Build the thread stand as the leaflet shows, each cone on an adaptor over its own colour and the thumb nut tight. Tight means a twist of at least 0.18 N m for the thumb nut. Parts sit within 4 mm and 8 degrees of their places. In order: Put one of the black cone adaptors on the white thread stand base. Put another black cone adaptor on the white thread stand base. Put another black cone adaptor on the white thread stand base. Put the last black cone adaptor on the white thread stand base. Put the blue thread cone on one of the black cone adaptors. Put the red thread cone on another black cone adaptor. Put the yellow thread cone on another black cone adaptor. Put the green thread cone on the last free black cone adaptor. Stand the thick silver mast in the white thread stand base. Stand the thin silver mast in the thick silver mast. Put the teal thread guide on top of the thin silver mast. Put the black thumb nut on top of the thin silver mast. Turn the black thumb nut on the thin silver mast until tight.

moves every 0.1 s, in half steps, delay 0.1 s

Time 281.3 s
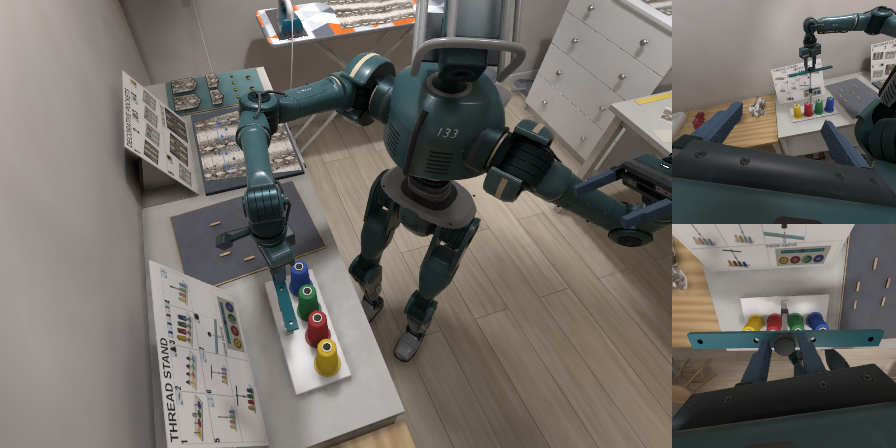C552 R474693363501600500438501578037e460646437 L619637367410533471485538591110e678691401

R500500500500394500500
R500500500500394500500
R500500500501394502500
R500500500501394502500
R500500500502394499500
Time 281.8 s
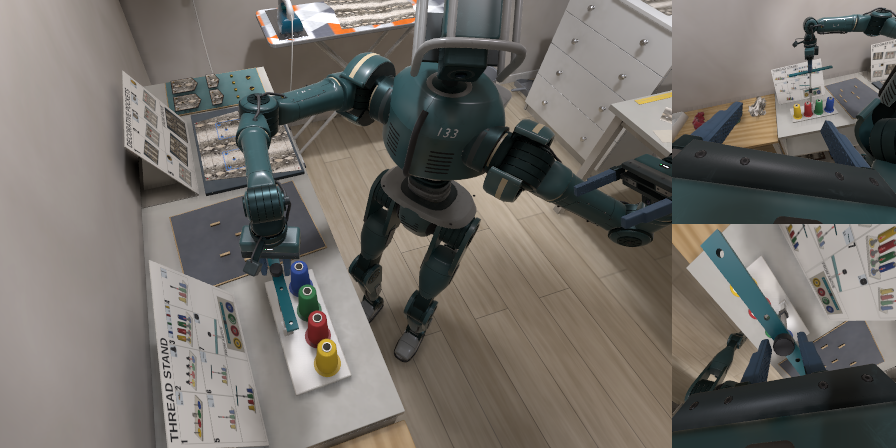C552 R474693363500600499401500488037e460647436 L619637367410533471485538591110e678691401

R500500500502394499500
R500500500500394500500
R500500500500394500500
R500500500501394502500
R500498500501392502500
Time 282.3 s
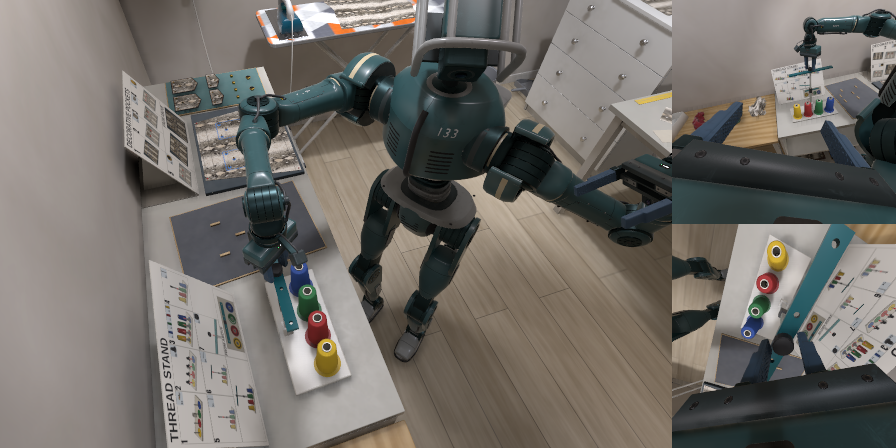C552 R474693363501600500458500409037e460648436 L619637367410533471485538591110e678691401

R500498500500392500500
R500500500500394500500
R500500500501394502500
R500500500503394501500
R500500500502398499500
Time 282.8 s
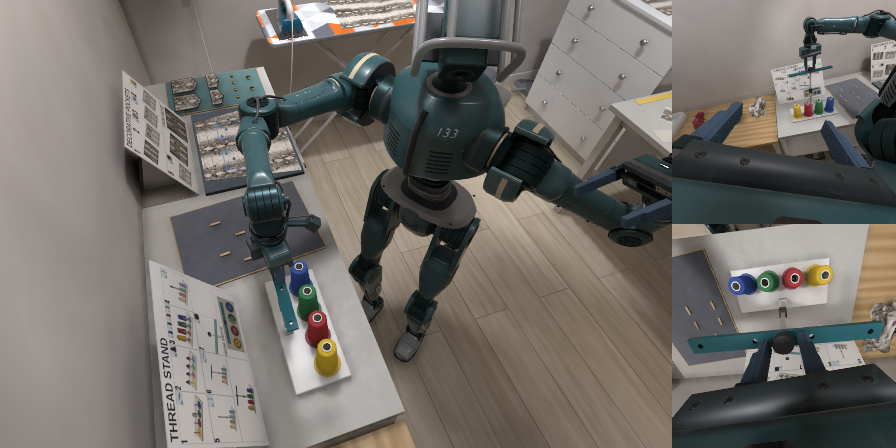C552 R474693363500600499556499417037e460649436 L619637367410533471485538591110e678691401

R500500500500412500500
R500500500500436500463
R500500500500490500500
R500500500500542500500
R500500500500580500500
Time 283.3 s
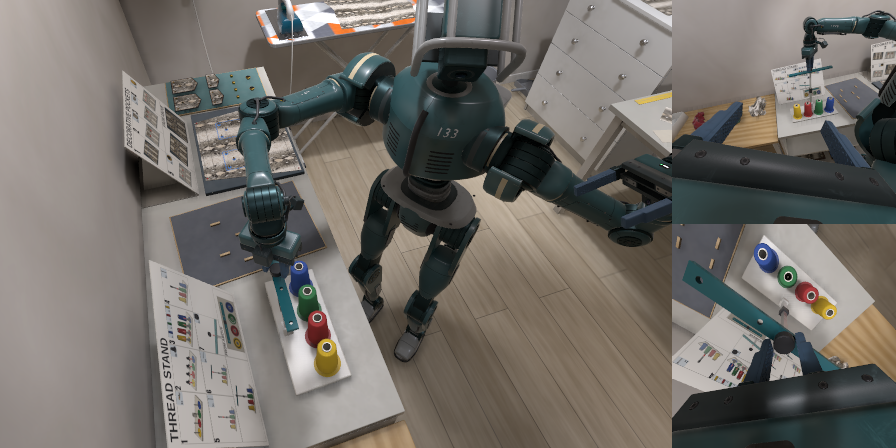C552 R474693363501600500594499466028e460649436 L619637367410533471485538591110e678691401

R500500500500600500500
R500500500500608500500
R500500500498608501500e499492503
R500500500497608499500
R500500500497608499500
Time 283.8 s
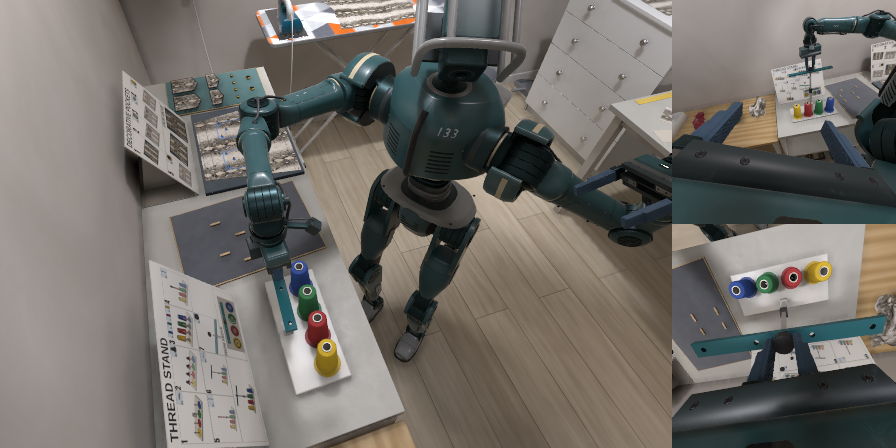C552 R474693363500600500530500405026e460648436 L619637367410533471485538591110e678690401

R499500498497608499500
R499500498498610501500
R499502498498610501500
R499502498498608501500
R500502500498608501500
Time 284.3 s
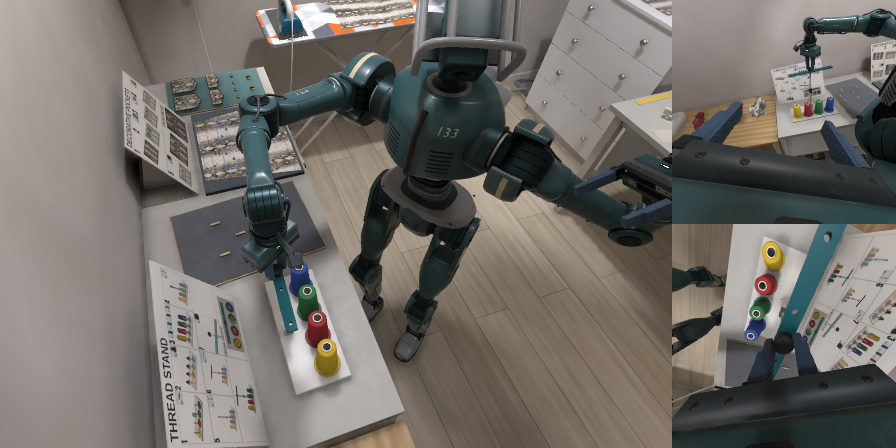C552 R474693363500600500433500426026e460648436 L619637367410533471485538591110e678691401

R500502500498608501500
R500502500500608500500
R499502498499608498500e501492502
R500502500499608498500
R500502500500610500500
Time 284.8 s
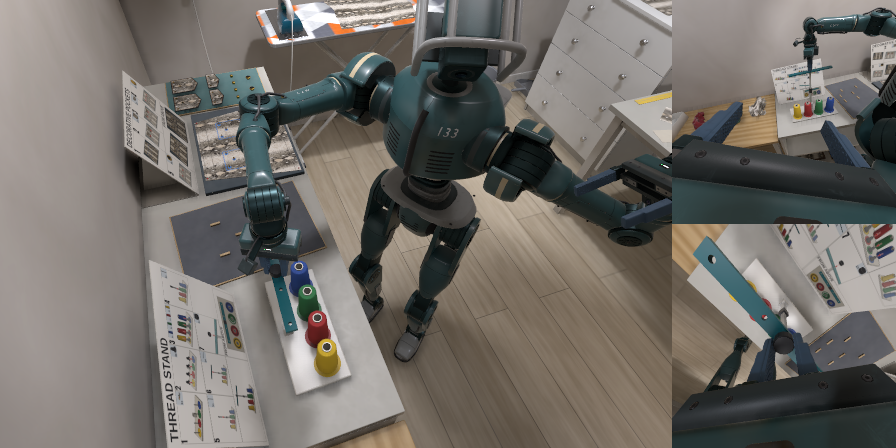C552 R474693363500600500402500520026e460646436 L619637367410533471485538591110e678691401

R500502500500610500500
R500502500497608499500
R500502500497608499500
R499502498499608498500
R499502498499608498500
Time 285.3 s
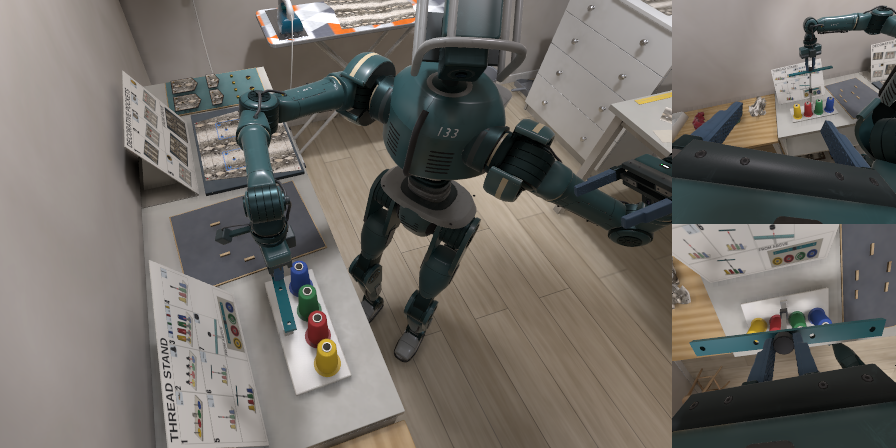C552 R474693363500600500468500595026e460645437 L619637367410533471485538591110e678690401

R499502498498606501500
R499502498498596501500
R499502498500580500500
R499500498499564498500
R499500498497552499500
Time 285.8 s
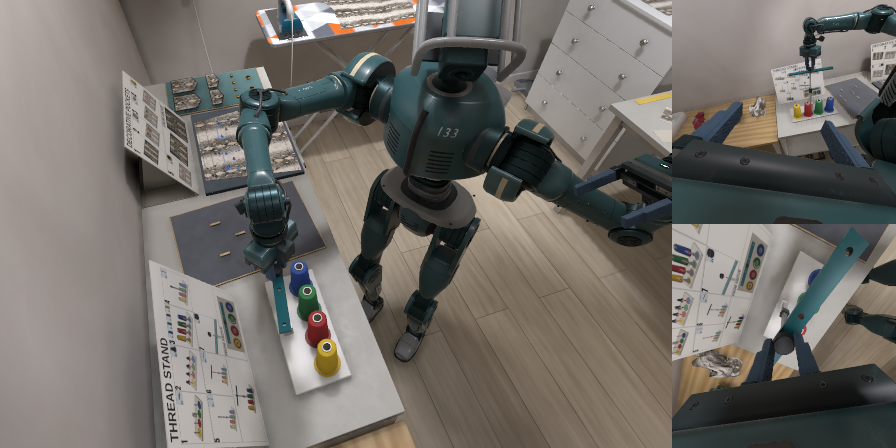C552 R474693363500600500560499580028e461644437 L619637367410533471485538591110e678690401

R500500500498538501500
R500500500500528500500
R500500500500518500500
R500500500500510500500
R500500500500506500500
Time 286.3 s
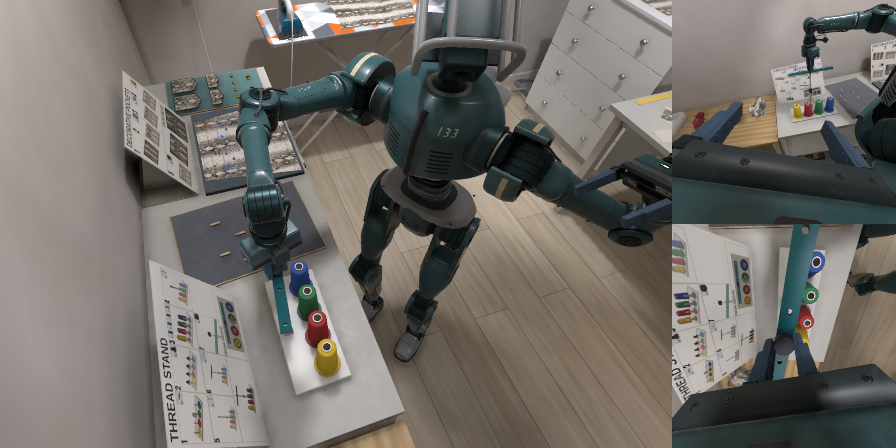C552 R474693363500600500579500561026e460644437 L619637367410533471485538591110e678690401

hold
R499500498
hold
R500500500500500500500
R500500500500490500500
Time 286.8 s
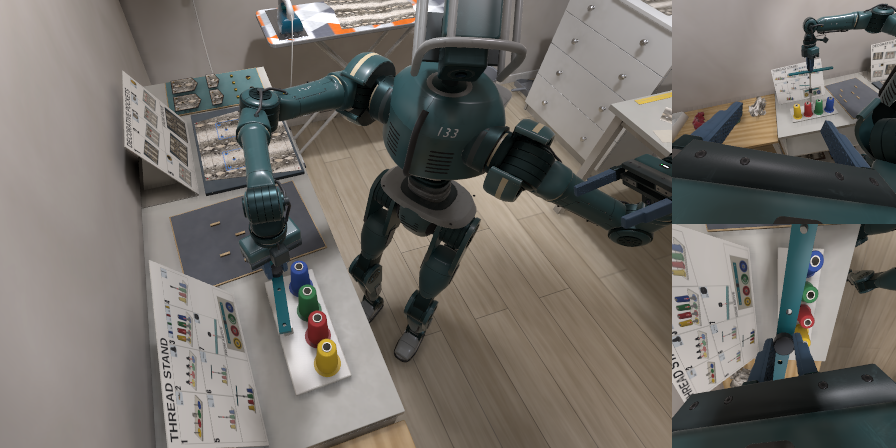C552 R474693363501600500580500559025e461644437 L619637367410533471485538591110e678690401

R500500500500482500500
R500500500500480500500
R500500500500482500500
R500500500500490500500
hold
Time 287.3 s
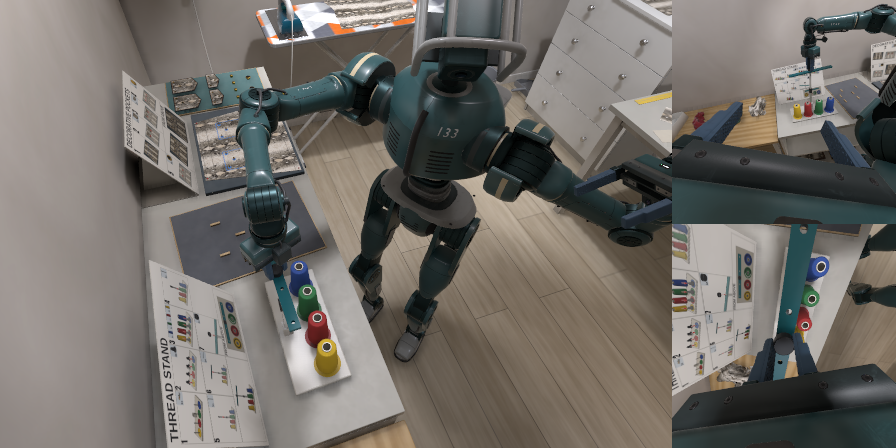C552 R474693363501600500571500571025e460644437 L619637367410533471485538591110e678690401

hold
R500500500500500500517
hold
hold
hold
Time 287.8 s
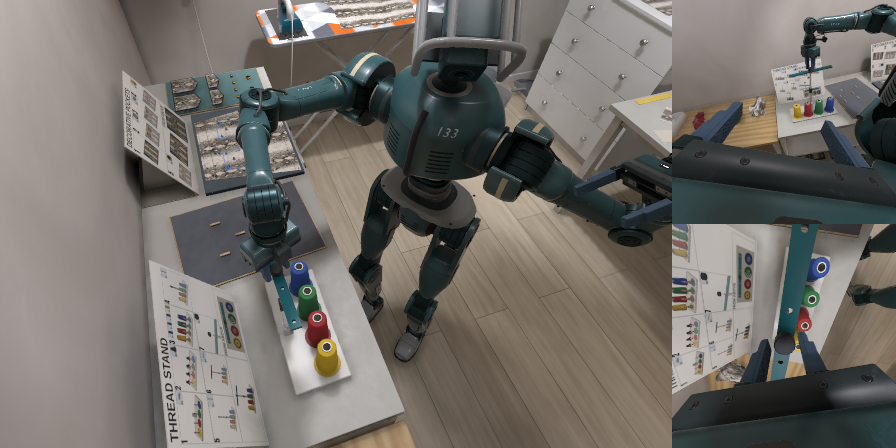C552 R474693363501600500570500571042e460644437 L619637367410533471485538591110e678690401

hold
hold
R500492500
R501480502500498500500
R503464507500494500500
R507456517499486503500
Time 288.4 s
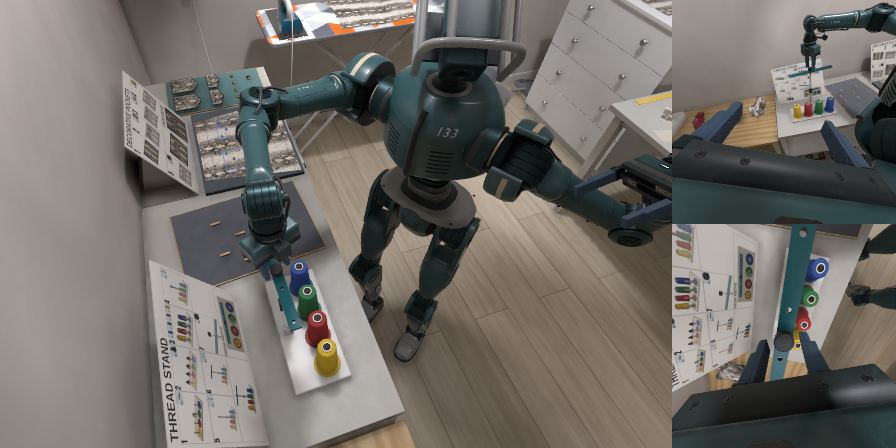C552 R474690363501600500569500572042e461643437 L619637367410533471485538591110e678690401

R511456532497474503500
R514462546495464504500
R517476554490458508500e468480556
R518486557485456512500
R519490559484454515500
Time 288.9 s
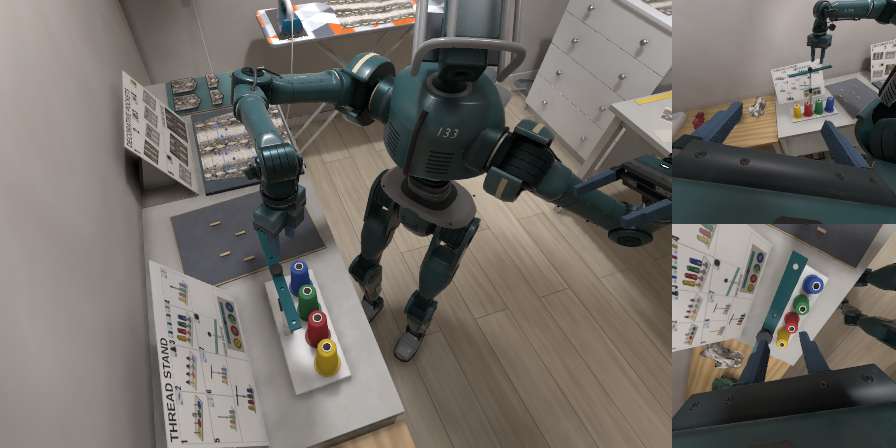C552 R478680374496600493544508589042e455637446 L619637367410533471485538591110e678691401

R518494557482454514500
R520494555482458514500
R518494551485462512500
R515496537490470508500
R509498522493482505500
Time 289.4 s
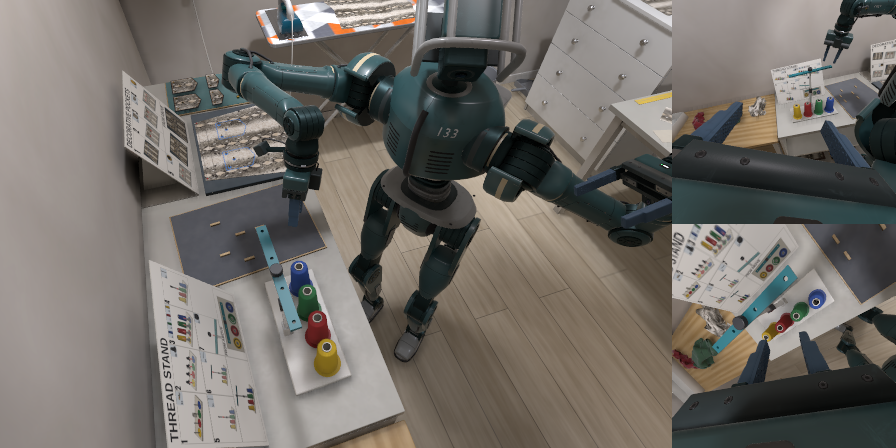C552 R483678389490596473504527596042e447637464 L619637367410533471485538591110e678691401

R504500511497492503500
hold
hold
hold
hold
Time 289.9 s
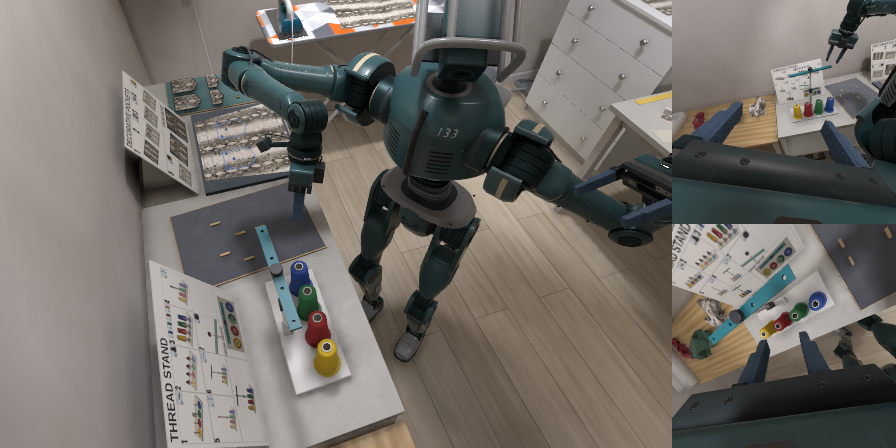C552 R484678391489595470497530595042e446637468 L619637367410533471485538591110e678691401

hold
hold
hold
hold
hold
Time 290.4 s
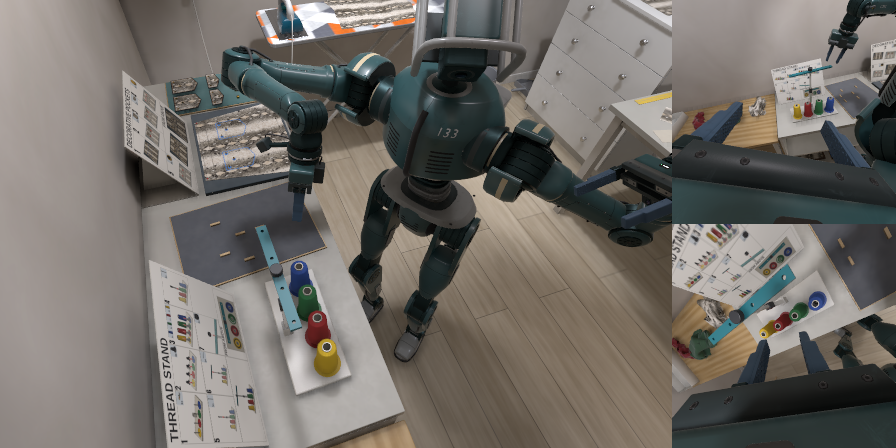C552 R484678391490595470498529596042e446637468 L619637367410533471485538591110e678691401

done
